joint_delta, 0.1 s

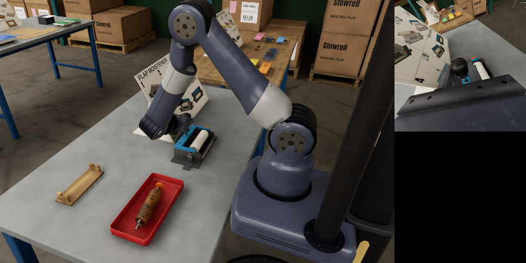R joints -3 53 100 -73 74 -27, 445 -183 131, -6 -93 -37, -100 8 -2, 35. Torso joints 589. Base. Camera 47 679 684, 32 -78 -54, -92 -38 1

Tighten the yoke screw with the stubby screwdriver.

R511525435581551471466 B500500500
